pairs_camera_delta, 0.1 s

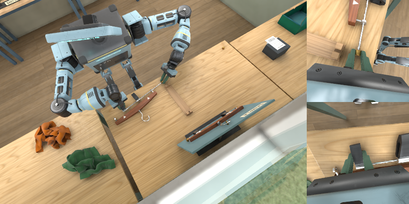R -220 32 1193, 8 45 89, 78 -59 23, 26. L 69 -152 1244, -40 72 57, -62 -67 40, 17. Base. Camera 1074, -12 -43 -90

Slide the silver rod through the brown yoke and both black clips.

R: position x=+0 y=+0 z=+0 rotation rx=+0.7 ry=+1.2 rz=-0.7 grip=-25 | L: position x=-3 y=+2 z=-1 grip=-7
